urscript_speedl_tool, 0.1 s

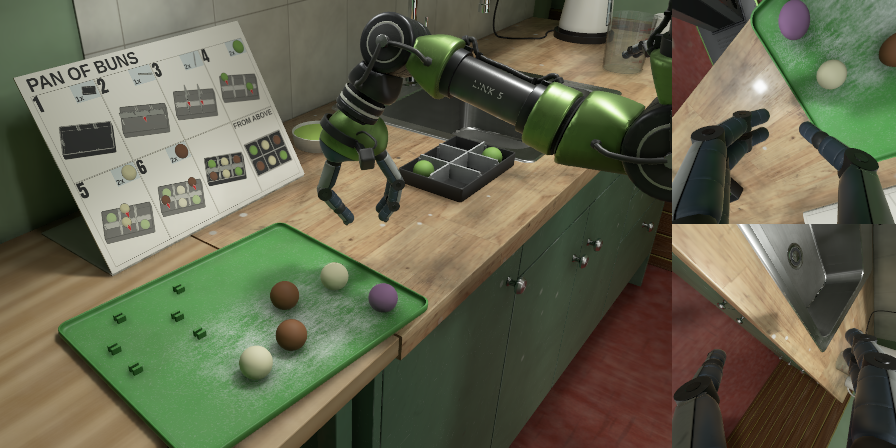R 606 412 1252, -17 77 62, -20 -64 74, 126, tips 0 -75 146, 12 74 147, -12 74 147. L 38 450 815, 15 99 2, -98 15 -11, 32, tips 0 26 145, 12 -24 147, -12 -24 147. Base. Camera 540, 0 50 87, 100 1 0

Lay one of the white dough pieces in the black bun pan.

speedl(in_tool([0.003, 0.001, 0.000, 0.00, 0.00, 0.00]), a=5) # right
rq_move(0) # right
set_thumb([0.000, 0.000, 0.000]) # right
set_index([0.000, 0.000, 0.000]) # right
set_middle([0.000, 0.000, 0.000]) # right
speedl(in_tool([0.132, 0.127, 0.024, -0.01, 0.01, -0.05]), a=5) # left
rq_move(190) # left
set_thumb([0.000, 0.000, 0.000]) # left
set_index([0.000, 0.000, 0.000]) # left
set_middle([0.000, 0.000, 0.000]) # left
set_base([0.000, 0.000, 0.00])
